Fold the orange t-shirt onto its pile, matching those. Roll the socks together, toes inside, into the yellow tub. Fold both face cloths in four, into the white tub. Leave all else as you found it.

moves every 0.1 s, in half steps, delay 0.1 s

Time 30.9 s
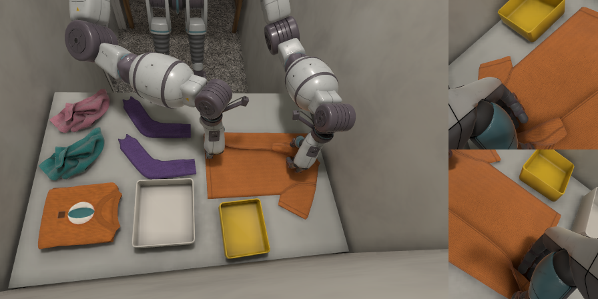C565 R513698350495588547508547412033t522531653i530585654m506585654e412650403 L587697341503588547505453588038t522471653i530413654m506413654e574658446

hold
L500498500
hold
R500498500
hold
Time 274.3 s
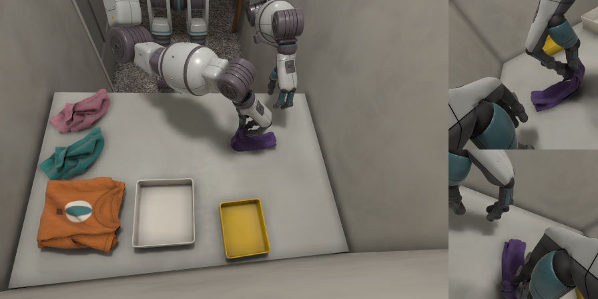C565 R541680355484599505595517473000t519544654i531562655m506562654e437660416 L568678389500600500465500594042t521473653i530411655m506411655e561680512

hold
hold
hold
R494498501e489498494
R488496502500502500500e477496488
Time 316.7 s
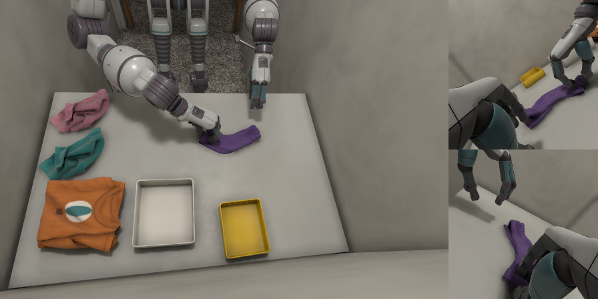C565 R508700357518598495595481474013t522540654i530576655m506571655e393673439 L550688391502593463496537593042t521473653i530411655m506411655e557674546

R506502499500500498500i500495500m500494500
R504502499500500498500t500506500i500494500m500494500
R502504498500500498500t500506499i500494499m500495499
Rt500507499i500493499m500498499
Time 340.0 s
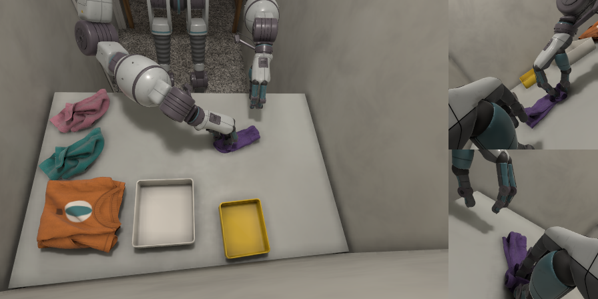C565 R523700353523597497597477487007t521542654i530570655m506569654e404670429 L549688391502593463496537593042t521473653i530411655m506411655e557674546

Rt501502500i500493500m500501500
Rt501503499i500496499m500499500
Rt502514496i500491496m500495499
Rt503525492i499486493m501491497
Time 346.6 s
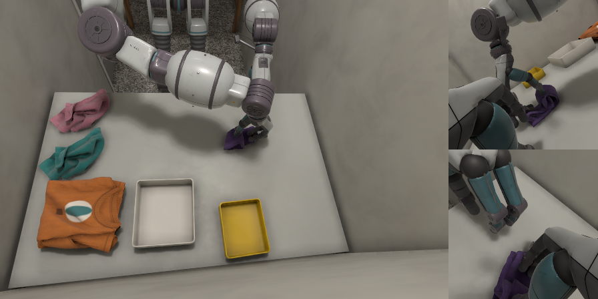C565 R543695357464593494592536517042t521527653i530589654m506589654e434627387 L550688391502593463496537593042t521473653i530411655m506411655e557674546

R502502498507500471500
R500504498507500471500
R500504498504500472500
R500504500504500472500
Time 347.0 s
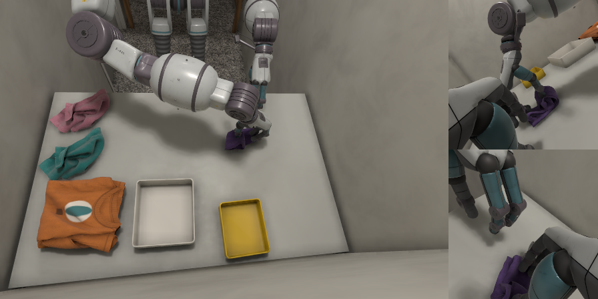C565 R545696357484599497597517518042t521527653i530589654m506589654e424633389 L550688391502593463496537593042t521473653i530411655m506411655e557674546

R500502500506500473500
R498504500506500475500
R500502500503500482500
hold
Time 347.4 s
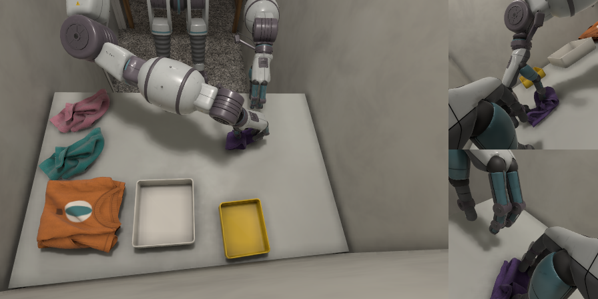C565 R545696357500600500598500518042t521527653i530589654m506589654e417639393 L550688391502593463496537593042t521473653i530411655m506411655e557674546

hold
R502502500
hold
Rt500501500
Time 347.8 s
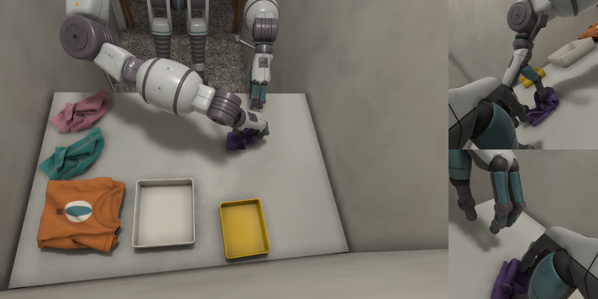C565 R545696357503600500598497518042t521527653i530589654m506589654e416640394 L550688391502593463496537593042t521473653i530411655m506411655e557674546

hold
R500496500t500497500i500503500m500503500
R500488500t500492499i500507500m500507500
R498480500t500489499i500508500m500508500
R498476502500502498500t500494500
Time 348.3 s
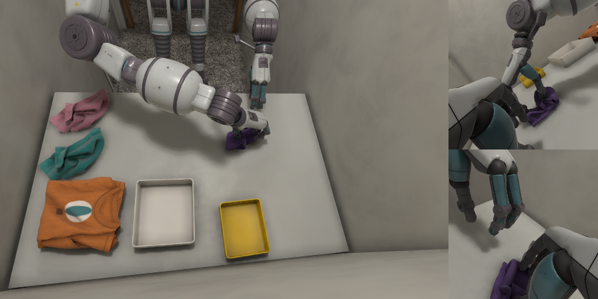C565 R545695357503600500598497518048t521524653i530592654m506592654e416640394 L550688391502593463496537593042t521473653i530411655m506411655e557674546

R496476501
R494474501
R490476498500502498500
R484484496501504496500
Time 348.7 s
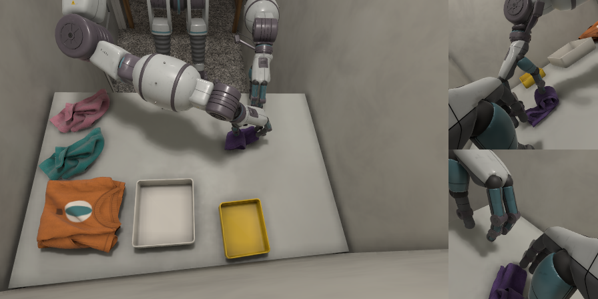C565 R544689357504600500598496517059t521518653i530597654m506598654e414639393 L549688391502593463496537593042t521473653i530411655m506411655e557674546

R474492496503506494500
R458494494503506494500
R447498492501506492500
R443500491501508492500e435506514
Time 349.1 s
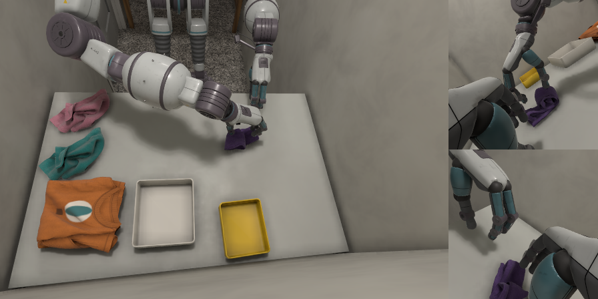C565 R538687356508600501599492513059t521518653i530597654m506598654e407640394 L550688391502593463496537593042t521473653i530411655m506411655e557674546

R453500493501508492500
R466500495501506494500
R484506500501504496500
R494514499
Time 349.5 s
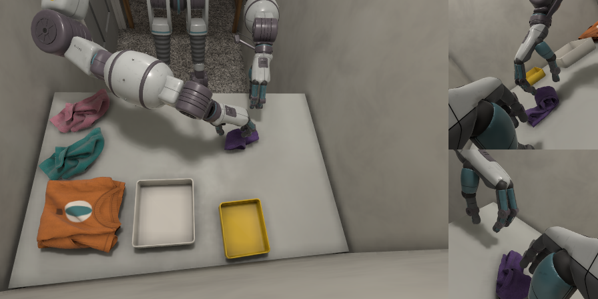C565 R530687355513599501599487508059t521518653i530597654m506598654e396641397 L549688391502593463496537593042t521473653i530411655m506411655e557674546

R500520500
R500526500
R500526500
R500524500
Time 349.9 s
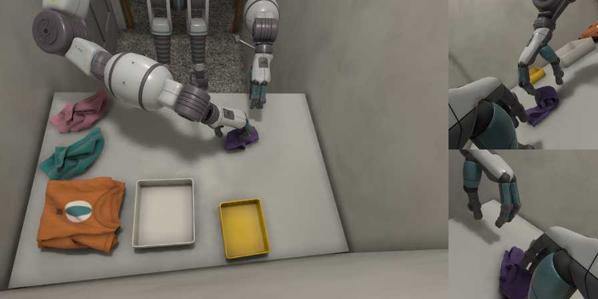C565 R529692355514599501599486507059t521518653i530597654m506598654e396643399 L550688391502593463496537593042t521473653i530411655m506411655e557674546

R500518500
hold
R500504500
hold
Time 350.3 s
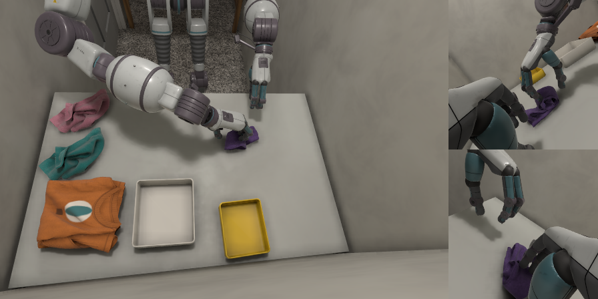C565 R529695355514599501599486508059t521518653i530597654m506598654e396644400 L550688391502593463496537593042t521473653i530411655m506411655e557674546

hold
R500506500
R500512500
R500516500
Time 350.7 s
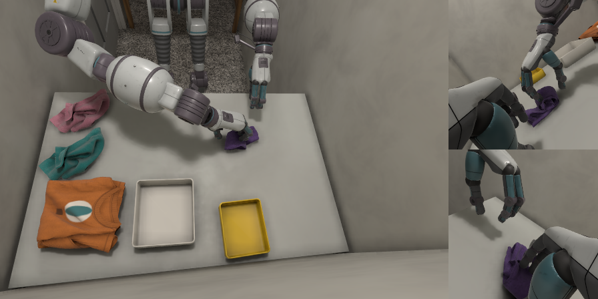C565 R529696355514599501599486507059t521518653i530597654m506598654e396644400 L550688391502593463496537593042t521473653i530411655m506411655e557674546

R500516500
R500516500
R500514502
R500510500
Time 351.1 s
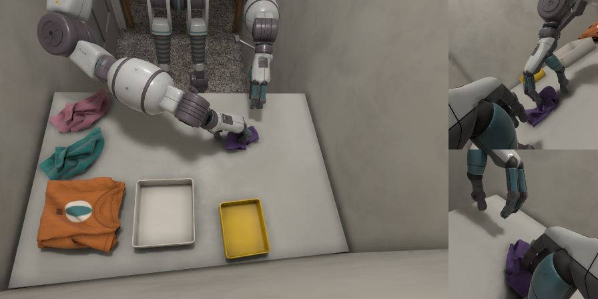C565 R529699355514599501599486508059t521518653i530597654m506598654e397645401 L550688391502593463496537593042t521473653i530411655m506411655e557674546

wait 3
Ri499501501
R500504500
R500506500
hold
Rm501501501
hold
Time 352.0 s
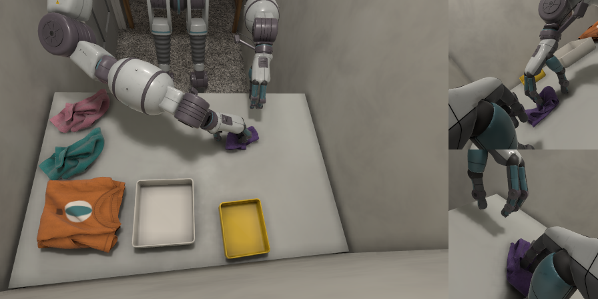C565 R529700355514599501599486507060t521518653i529598655m506598655e397646401 L549688391502593463496537593042t521473653i530411655m506411655e557674546

Rt501502500i500497499m500499500
R502504500500500500500t500505500i500494500m500495500
R504504501500500498500m500495500
R504504501t500505500i500495500m500495500
R504504501500500498500t500504500i500494500m500495500
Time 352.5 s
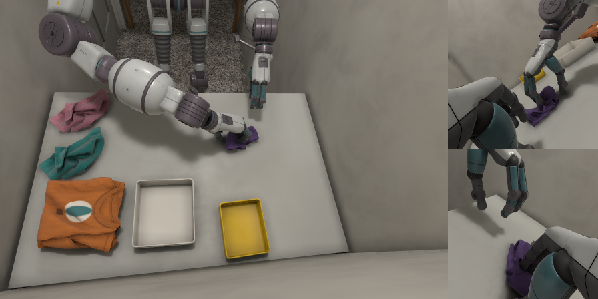C565 R530700355515599501599485507052t521521653i529594655m506594655e397646401 L550688391502593463496537593042t521473653i530411655m506411655e557674546

R506504501500500498500t500504500i500493500m500495500
R506504501500500498500t500504500i500494500m500495500
R504504499500500498500t500504500i500493499m500495500
R504504499500500498500t500504500i500493499m500495500
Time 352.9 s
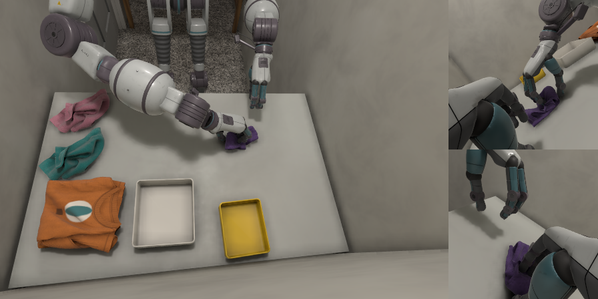C565 R531700355517599501598483507041t521526653i529587655m506588654e398647402 L549688391502593463496537593042t521473653i530411655m506411655e557674546

R506504499500500498500t500504500i500494500m500495500
R506504499501500496500t500504500i500495500m500495500
R506504499t500504500i500495500m500496500
R504504501500500498500t500504500i500494500m500496500
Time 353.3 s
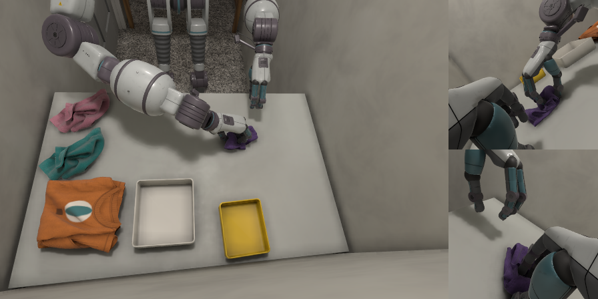C565 R532700355519598501598481507031t521530653i530581655m506582654e398648402 L550688391502593463496537593042t521473653i530411655m506411655e557674546

R506504501500500498500t500505500i500494500m500496500
R506502499500500498500t500505500i500494500m500496501
R506504499500500498500t500505500i500493499m500496500
R506504501500500498500t500505500i500493499m500495500
